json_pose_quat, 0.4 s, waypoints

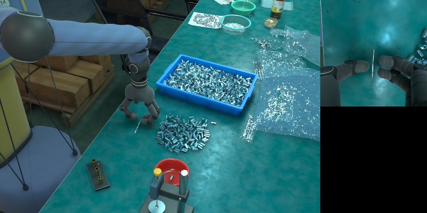R 721 -62 14, -1 0 -100, 99 12 -1, 18, tips 0 -21 159, 15 19 160, -15 19 160. Camera 1170 -1036 978, -27 72 -64, 93 37 2
{"arm": {"position": [0.721, -0.062, 0.014], "rotation": [0.003, -0.664, -0.747, 0.003], "gripper": 0.018, "thumb": [0.000, -0.021, 0.159], "index": [0.015, 0.019, 0.160], "middle": [-0.015, 0.019, 0.160]}}

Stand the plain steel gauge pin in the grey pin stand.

{"arm": {"position": [0.720, -0.062, 0.002], "rotation": [0.002, -0.664, -0.748, 0.002], "thumb": [0.000, -0.021, 0.158], "middle": [-0.015, 0.020, 0.160]}}
